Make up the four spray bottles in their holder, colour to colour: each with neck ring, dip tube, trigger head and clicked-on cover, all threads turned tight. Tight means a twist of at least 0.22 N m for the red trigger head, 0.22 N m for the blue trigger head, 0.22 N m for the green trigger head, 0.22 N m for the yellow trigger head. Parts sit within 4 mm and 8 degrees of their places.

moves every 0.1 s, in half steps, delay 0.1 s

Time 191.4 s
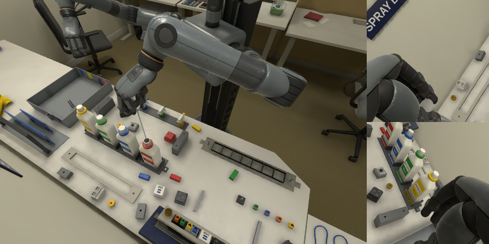C553 R378620454500600500515500401037t516520624i526573625m506574625r487540567e427614532 L464600340497600496578505562012t517470623i524443625m506441625r487457558e568584345

L500548500
L500560500
L500578500
L500592498
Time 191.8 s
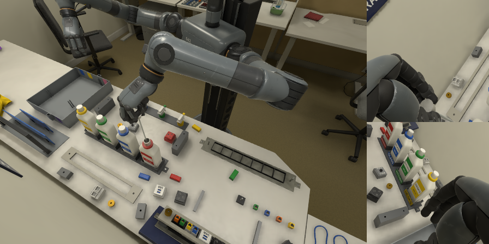C553 R378620454500600500515500401037t516520624i526573625m506574625r487540567e427614532 L464611340497600497578504562012t517470623i524443625m506441625r487457558e570587344

L500596498
L500590500500498500500
L502570500
L500546500
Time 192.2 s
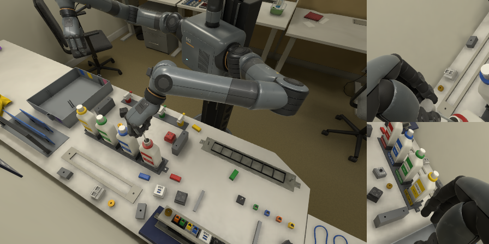C553 R378620454500600500515500401037t516520624i526573625m506574625r487540567e427614532 L464631340498600497578504562012t517470623i524443625m506441625r487457558e573591343

L500524500
hold
hold
hold
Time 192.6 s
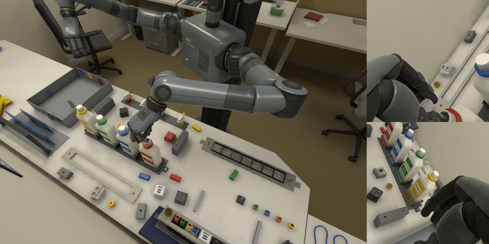C553 R378620454500600500515500401037t516520624i526573625m506574625r487540567e427614532 L464637340497600497578504562012t517470623i524443625m506441625r487457558e573593343

hold
hold
L502500500
Li500504499m500504498
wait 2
L502512502
L502526506
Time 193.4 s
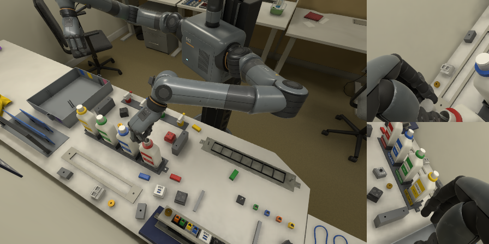C553 R378620454500600500515500401037t516520624i526573625m506574625r487540567e427614532 L464637340497600497578504562012t517470623i524443625m506441624r487457558e573593343

L502530504
L502526502
L500516500
L500506500
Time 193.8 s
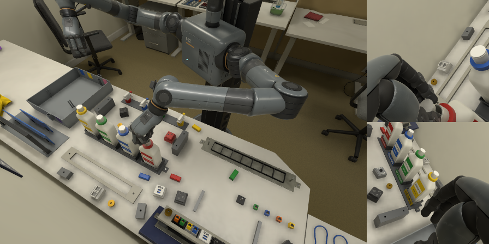C553 R378620454500600500515500401037t516520624i526573625m506574625r487540567e427614532 L465643340498600497578504562012t517470623i524443625m506441624r487457558e574594343

hold
hold
Lt500495499i500503499m500502499
Lt500498500i500501500m500501500
Lt500501500i500499500m500499500
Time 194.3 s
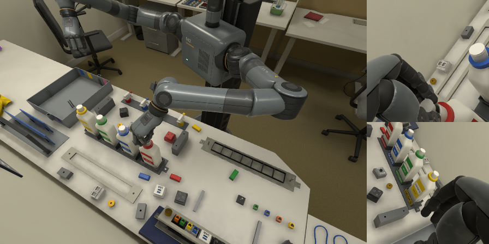C553 R378620454500600500515500401037t516520624i526573625m506574625r487540567e427614532 L465644340497600497578504562012t517470623i524443625m506441624r487457558e574594343

Lt500501500i500499500m500499500
Lt500502500i500498500m500498500
Lt500502500i500497500m500497500
Lt500505500i501493500m500494500r500501501
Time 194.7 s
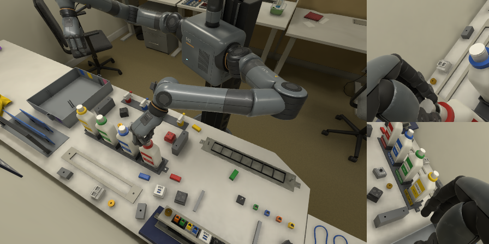C553 R378620454500600500515500401037t516520624i526573625m506574625r487540567e427614532 L465644340497600497578504562015t516472624i525441625m506439625r487457558e574594343

Lt500510500i501486500m500489500r500501504
Lt500508500m500490500r500501505
Lt500503500r500501505
Li500497499r500501504
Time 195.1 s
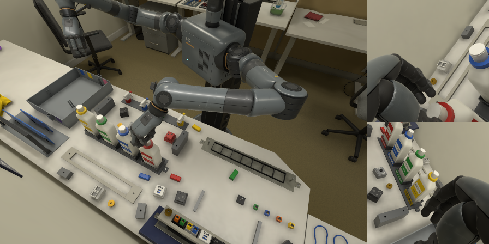C553 R378620454500600500515500401037t516520624i526573625m506574625r487540567e427614532 L465644340497600497578504562035t516480624i526429625m506429625r487459562e574594343

Lr500501503
hold
Lr500500501
hold
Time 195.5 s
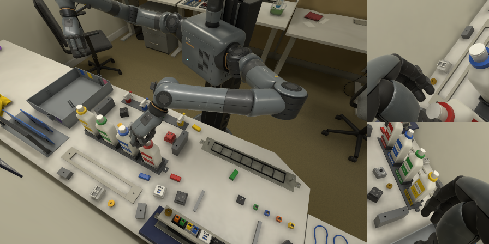C553 R378620454500600500515500401037t516520624i526573625m506574625r487540567e427614532 L465644340497600497578504562037t516480624i526426625m506427625r487460566e574594343

hold
hold
hold
R500498500 L500496500
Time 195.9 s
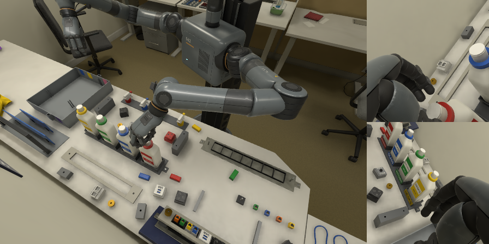C553 R378620454500600500515500401037t516520624i526573625m506574625r487540567e427614532 L465644340497600497578504562037t516480624i526426624m506427625r487460566e574594343

R500492500 L500482500
R500486500 L500466500
L500442502e500480504
R500496500 L502424502
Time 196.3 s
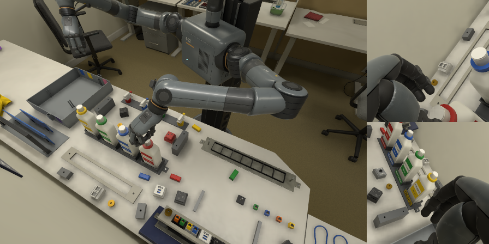C553 R378618454500600500515500401037t516520624i526573625m506574625r487540567e426613532 L465640340497600497578504562037t516480624i526426624m506427625r487460566e574593343

L502418502
L500422500
L500438500
L500458500
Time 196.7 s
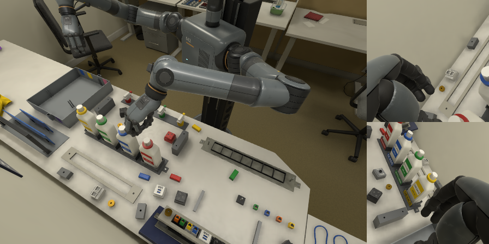C553 R378618454500600500515500401037t516520624i526573625m506574625r487540567e426613531 L465623341497600497578504563037t516480624i526426624m506427625r487460566e573589344

L500478500
hold
hold
hold
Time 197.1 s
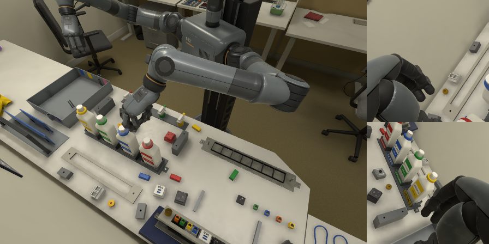C553 R378618454500600500515500401037t516520624i526573625m506574625r487540567e426613531 L465617340497600497578504563037t516480624i526426624m506427625r487460566e572588344

hold
hold
L500502500
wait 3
R489500515500506500500
R476500533500516500500
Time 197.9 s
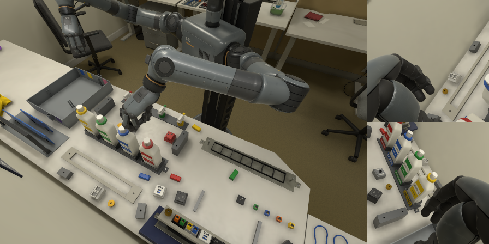C553 R378618454500600500515500401037t516520624i526573625m506574625r487540567e426613531 L465618340497600497578504563037t516480624i526426624m506427625r487460566e572588344

R459500554500526500500 L500500502
R448500567500534500500
R442498573500536500500
R442500575500536500500
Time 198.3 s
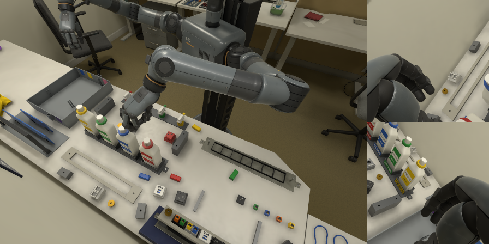C553 R370618464500600500496500400037t516520624i526573625m506574625r487540567e429611537 L465618341497600497578504563037t516480624i526426624m506427625r487460566e572588344

R444500573500536500500
R446500569502536500500e517482519
R457500555502528502500
R470498538500520502500
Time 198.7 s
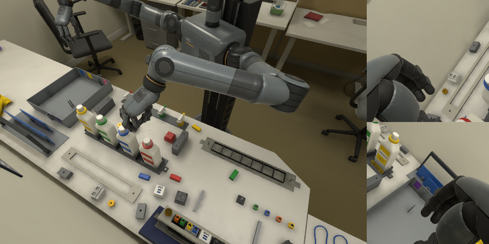C553 R357618480501600500470500405037t516520624i526573625m506574625r487540567e432608541 L465618341497600497578504563037t516480624i526426624m506427625r487460566e572588344

R485500519
hold
R500500500502500500500
hold
